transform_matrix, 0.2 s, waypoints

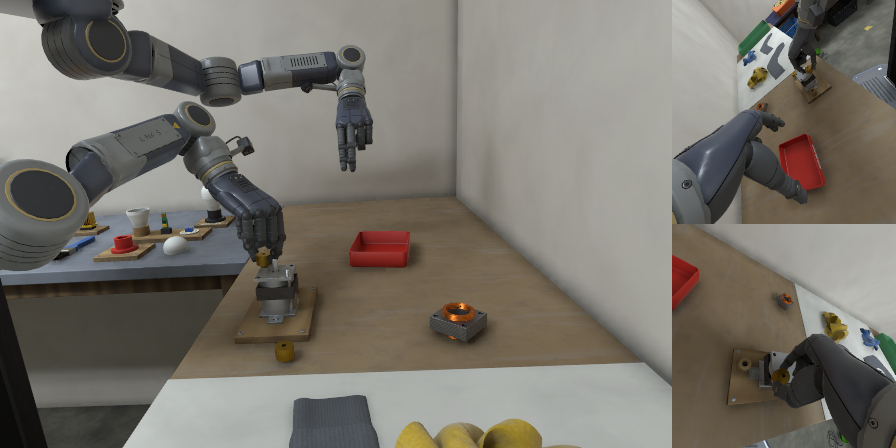R 359 212 98, 0 0 -100, 98 -21 0, 8, tips 16 31 124, 15 65 125, 6 43 72, -10 40 64, -21 39 58. L 419 525 207, 0 0 -100, -27 96 0, 96, tips 15 12 123, 24 -105 124, 6 -106 125, -10 -40 66, -21 -39 60. Base. Camera 692 -389 326, -31 91 -26, 95 30 -6
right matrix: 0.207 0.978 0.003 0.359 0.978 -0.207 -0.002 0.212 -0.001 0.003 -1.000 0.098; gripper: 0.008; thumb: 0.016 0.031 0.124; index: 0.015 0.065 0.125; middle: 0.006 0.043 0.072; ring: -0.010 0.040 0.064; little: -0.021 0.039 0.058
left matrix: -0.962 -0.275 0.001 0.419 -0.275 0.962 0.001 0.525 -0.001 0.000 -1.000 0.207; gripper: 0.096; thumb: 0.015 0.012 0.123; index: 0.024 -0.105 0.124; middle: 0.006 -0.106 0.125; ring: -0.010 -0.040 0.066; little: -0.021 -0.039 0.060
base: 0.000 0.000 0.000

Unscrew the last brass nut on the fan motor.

right matrix: 0.206 0.979 0.002 0.358 0.979 -0.206 -0.003 0.212 -0.003 0.002 -1.000 0.098; gripper: 0.000; thumb: 0.017 0.050 0.117; index: 0.018 0.045 0.118; middle: 0.006 0.043 0.069; ring: -0.010 0.040 0.061; little: -0.020 0.040 0.055
left matrix: -0.961 -0.275 0.001 0.418 -0.275 0.961 0.000 0.525 -0.001 0.000 -1.000 0.207; index: 0.023 -0.106 0.124; ring: -0.010 -0.041 0.066; little: -0.021 -0.039 0.061
